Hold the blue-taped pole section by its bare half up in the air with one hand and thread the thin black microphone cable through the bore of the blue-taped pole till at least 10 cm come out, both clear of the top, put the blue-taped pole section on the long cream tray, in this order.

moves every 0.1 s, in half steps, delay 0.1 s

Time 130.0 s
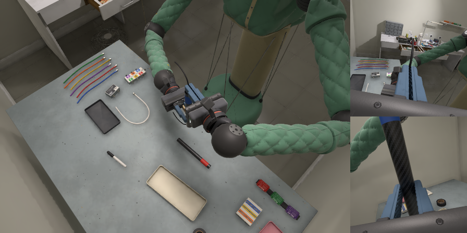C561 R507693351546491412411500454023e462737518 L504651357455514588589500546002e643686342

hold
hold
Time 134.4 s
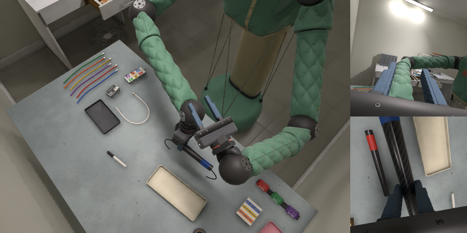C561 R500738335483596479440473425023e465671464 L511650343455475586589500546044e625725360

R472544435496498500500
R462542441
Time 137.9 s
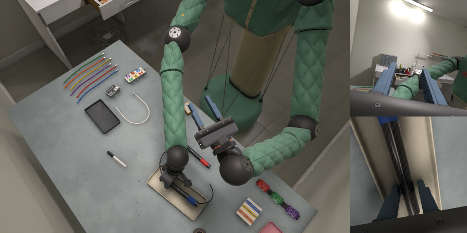C561 R485768310483596477441471424032e496684447 L511649343455475586589500546044e625724360

R502480508498500501508
R504464510
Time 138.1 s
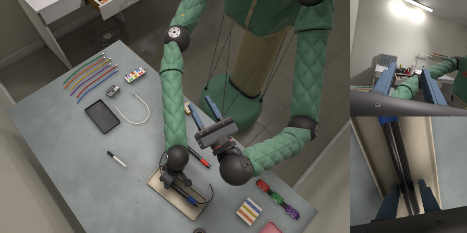C561 R485766310482596477441471424040e494684448 L511649342455475586589500546044e625724360

R506450510500500500505
R507434512
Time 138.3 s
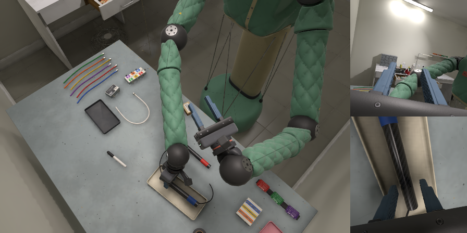C561 R485762311482596477442471424045e491681449 L511649342455475586589500546044e625724360

R507424512500500500504
R508418514
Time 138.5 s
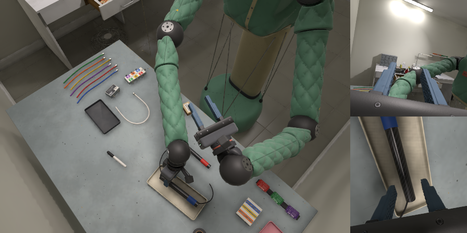C561 R486754312482596477442471424049e487677450 L511649343455475586589500546044e625724360

R508422514
R505444511
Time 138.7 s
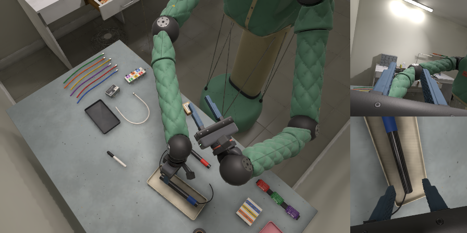C561 R487746313482596477442470424049e483673452 L511649343455475586589500546044e625724360

R504462507
R503482505
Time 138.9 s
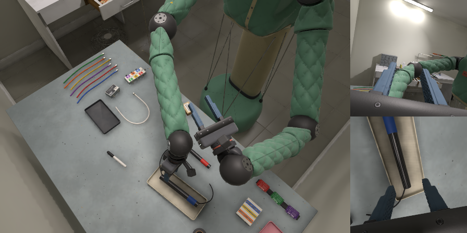C561 R487742313482596477442471424049e481671452 L511649343455475586589500546044e625724360

hold
hold
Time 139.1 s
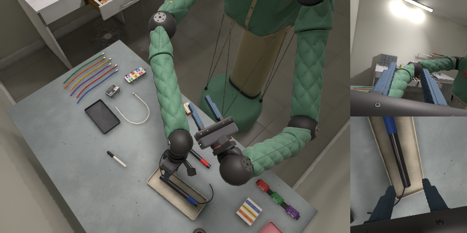C561 R488741313482596477441471424049e481670452 L511649342455475586589500546044e625724360

hold
hold
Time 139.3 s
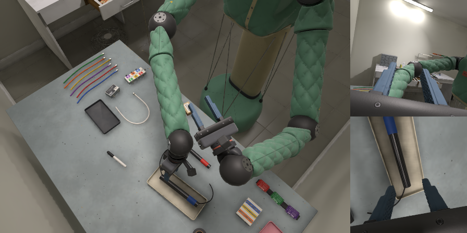C561 R487741313482596477441471424049e481670452 L511649342455475586589500546044e625724360

hold
R500496504
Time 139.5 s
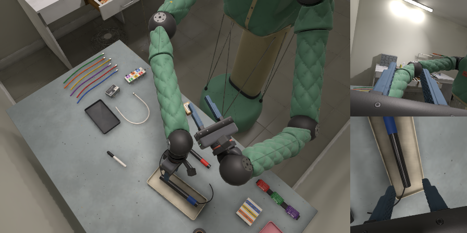C561 R487741313482596477441471424049e481670452 L511649343455475586589500546044e625724360

hold
hold
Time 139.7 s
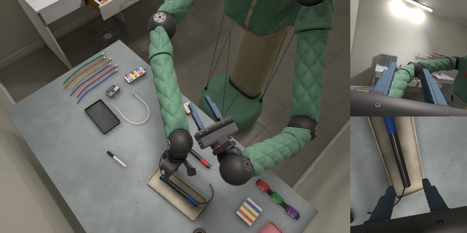C561 R487741313482596477441471424049e481670452 L511649343455475586589500546044e625724360

hold
hold
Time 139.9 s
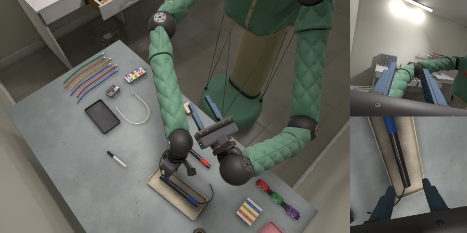C561 R487741313482596477441471424049e481670452 L511649343455475586589500546044e625724360

done
